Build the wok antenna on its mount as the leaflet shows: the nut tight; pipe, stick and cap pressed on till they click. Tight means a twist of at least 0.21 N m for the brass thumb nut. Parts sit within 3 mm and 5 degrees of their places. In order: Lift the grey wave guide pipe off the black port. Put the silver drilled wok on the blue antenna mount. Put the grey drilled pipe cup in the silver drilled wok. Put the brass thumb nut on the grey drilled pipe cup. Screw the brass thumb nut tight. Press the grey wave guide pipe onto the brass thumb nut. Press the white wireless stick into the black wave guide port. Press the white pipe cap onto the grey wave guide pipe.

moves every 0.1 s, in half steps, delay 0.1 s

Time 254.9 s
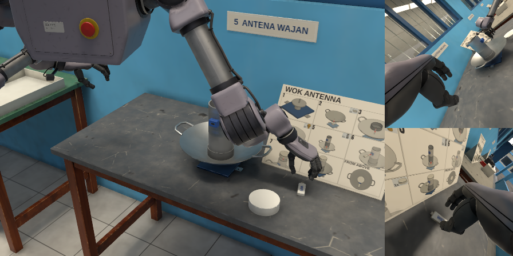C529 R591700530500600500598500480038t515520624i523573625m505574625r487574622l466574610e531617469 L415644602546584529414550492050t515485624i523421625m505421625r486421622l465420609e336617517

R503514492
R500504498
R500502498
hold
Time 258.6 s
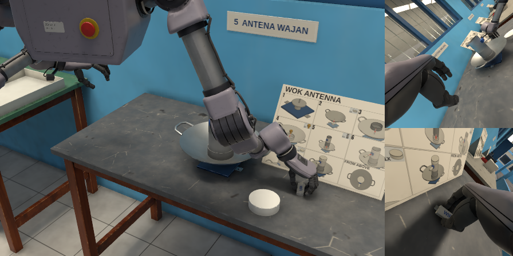C529 R591712529500600500597500477020t515528625i522564626m505563626r488561622l469561610e526623476 L415644602546584529414550492050t515485624i523421625m505421625r486421622l465420609e336617517

Rt507548472i498474488m500487494r501492497
Ri498472487m500485493r501491496l500499500
R500492502l500498500
R500480502
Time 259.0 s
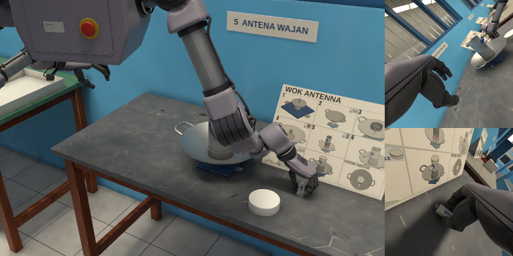C529 R591712529500600500597500477017t515531624i522564625m505563625r488561622l469560610e526623476 L415644602546584529414550492050t515485624i523421625m505421625r486421622l465420609e336617517

R502462500t506546473
R502450498
R502440500
R500442502
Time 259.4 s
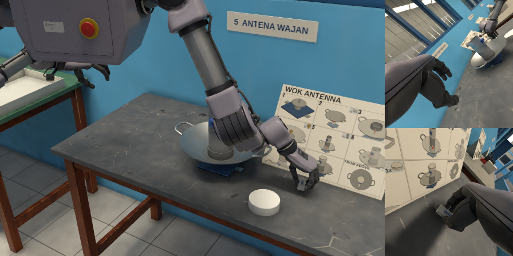C529 R591704529500600500597500477017t515531624i522564625m505563625r488561622l470558610e529619470 L415644602546584529414550492050t515485624i523421625m505421625r486421622l465420609e336617517

R500462502
hold
hold
R500500500
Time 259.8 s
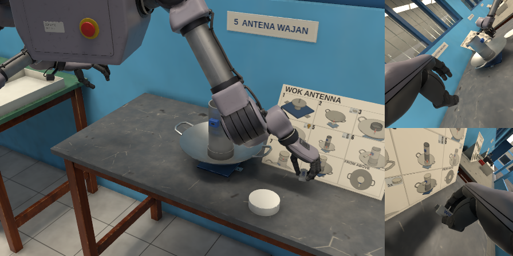C529 R591698529500600500597500477017t515531624i522564625m505563625r488561622l470558610e532616468 L415644602546584529414550492050t515485624i523421625m505421625r486421622l465420609e336617517

hold
B496506496
B490516490
B482529482
B475540475
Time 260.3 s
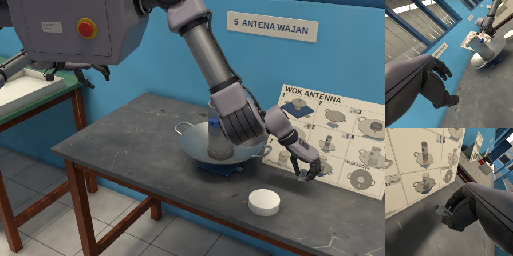C529 R588697525500600500597500476017t515531624i522564625m505563625r488561622l470558610e525616463 L413644601547584528414550494050t515485624i523421625m505421625r486421622l465420609e330617517

B470549470
B467554467
B466557465
B466557465
